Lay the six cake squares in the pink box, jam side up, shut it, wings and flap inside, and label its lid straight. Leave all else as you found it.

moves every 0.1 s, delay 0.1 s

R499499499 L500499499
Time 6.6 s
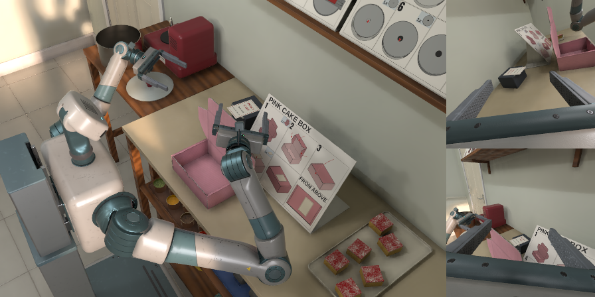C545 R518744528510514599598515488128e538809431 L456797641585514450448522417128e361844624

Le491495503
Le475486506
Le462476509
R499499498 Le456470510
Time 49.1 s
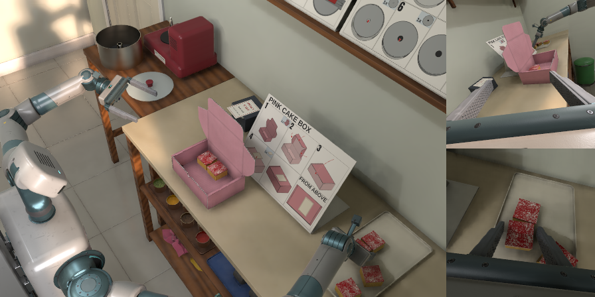C545 R615832459550574545566500425073e525777364 L431797594588514455453522415128e301805579

hold
hold
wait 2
R498484499
R494469500
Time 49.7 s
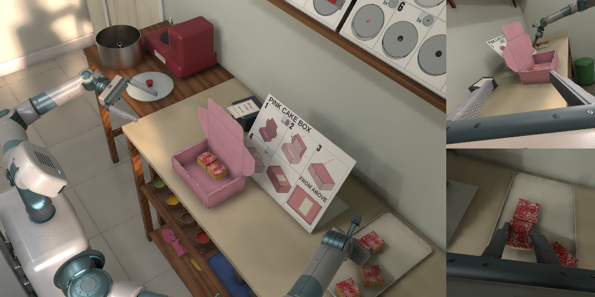C545 R615832459550574544566500425049e525777364 L431797594588514455453522415128e301805579

R481458506
R465459513500501499500e497479493
R451467519e497481493
R442474523500502500500e497482495
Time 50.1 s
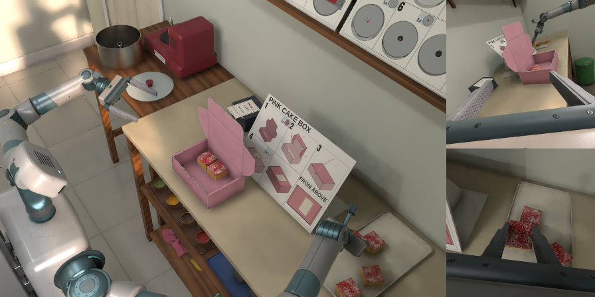C545 R608820462551574544566500425049e525772362 L431797594588514455453522415128e301805579

R437481525e498486498
R434485525e499489501
R433488526500501500500e501490508
R433489527500501500500e502490512
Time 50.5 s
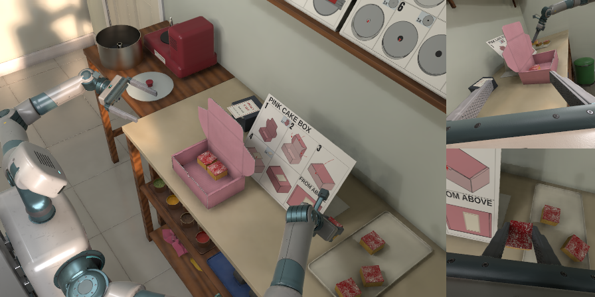C545 R588814470552574543565500424049e524767360 L431797594588514455453522415128e301805579

R434491529e503489518
R434492530500501501500
R435493530500501501500
R435493530
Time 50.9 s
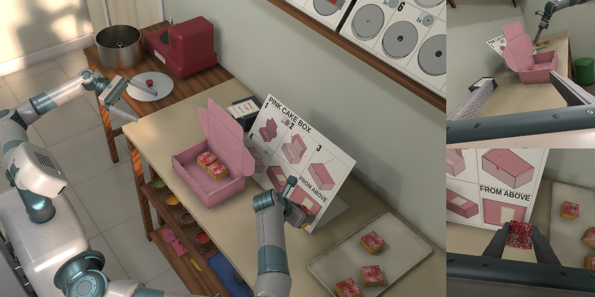C545 R567811480553574543563499423049e524764365 L431797594588514455453522415128e301805579

R435494531500501500500
R435494533500501500500e504485546
R436495534500502500500
R438495535
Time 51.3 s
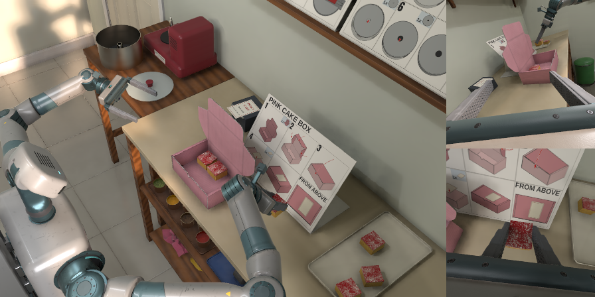C545 R546810490553574542562500422049e526761376 L431797594588514455453522415128e301805579

R439496537
R440497539500501501500e495488566
R441497541e491487569
R443497543500501500500e487487572
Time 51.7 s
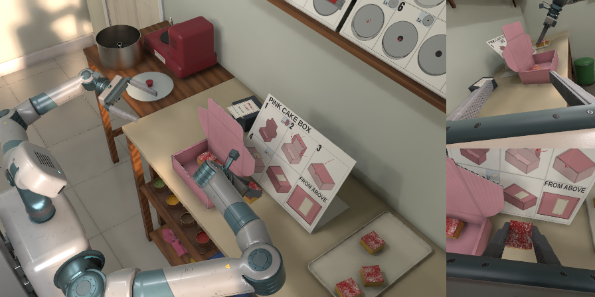C545 R526808503554574541561500421049e526756395 L431797594588514455453522415128e301805579

R444498546500501500500e483489573
R446498548500501500500
R448499549501502500500
R449500549
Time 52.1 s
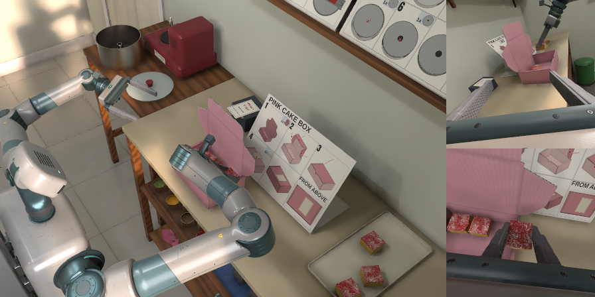C545 R509808518554574540560499420049e521752419 L431797595588514455453522415128e301805579

R450501550e468499569
R450501551500501500500e464499567
R452501550500501500500e462501563
R455502548e461503558
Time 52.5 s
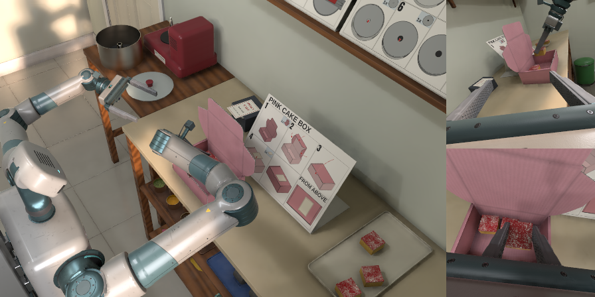C545 R493809535555574539558499419049e511751441 L431797594588514455453522415128e301805579

R462501540501501500500e465502547
R470501531
R481500519
hold
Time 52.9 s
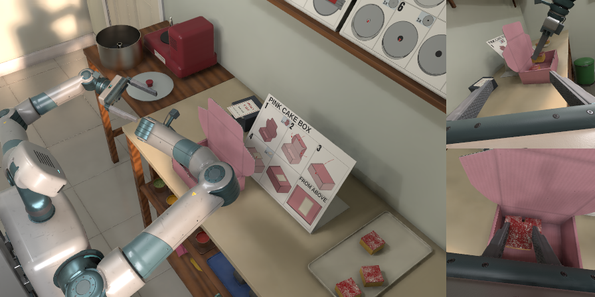C545 R481809548556574538557499418049e500751458 L430797595588514455453522415128e301805579

hold
hold
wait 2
R499511500
R498524501
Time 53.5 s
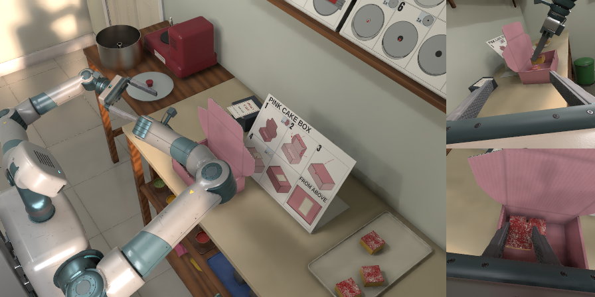C545 R479810550555574539557500418049e498752460 L431797595588514455453522415128e301805579

R498535501
R498538501
R498537500
R498534499
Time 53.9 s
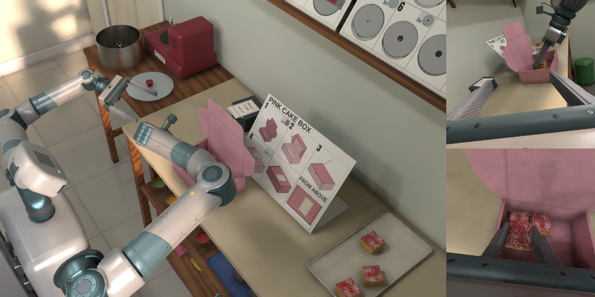C545 R479819551555574539557500418049e498757462 L431797595588514455453522415128e301805579

R499530499
R500525499
R500516499
R500508499500500500508
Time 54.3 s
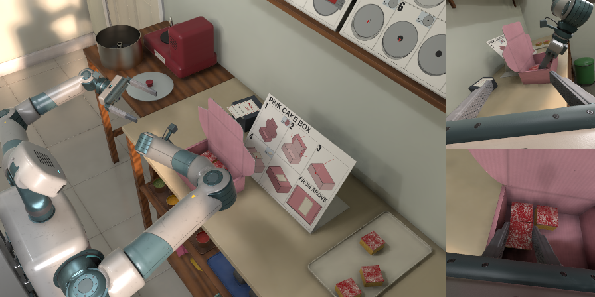C545 R479830551555574539557500418049e498764464 L431797595588514455453522415128e301805579

hold
hold
hold
R500482498
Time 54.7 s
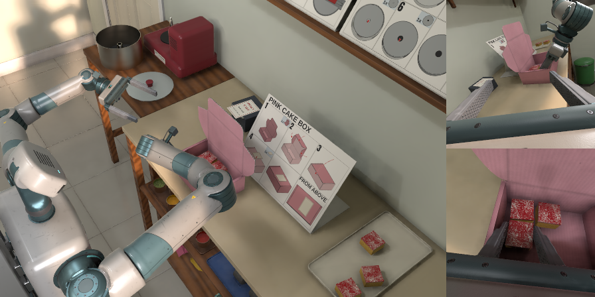C545 R479832551555574539557500418057e498766464 L431797594588514455453522415128e301805579

R499465497e499477496
R496446494
R494440489
R506446476
